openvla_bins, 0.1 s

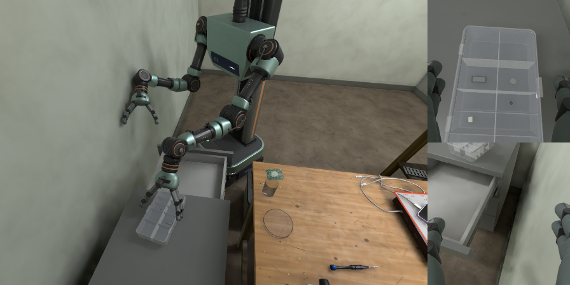R -357 -105 962, 7 97 -23, -96 0 -26, 126, tips 0 -75 146, 12 74 147, -12 74 147. L -193 246 720, -22 97 6, -96 -22 19, 126, tips 0 75 146, 12 -74 147, -12 -74 147. Camera 1349, 3 -71 -70

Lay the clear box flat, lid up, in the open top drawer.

128 128 128 128 128 128 255 128 128 128 128 128 128 128 128 128 128 131 132 128 128 128 255 128 128 128 128 128 128 128 128 128
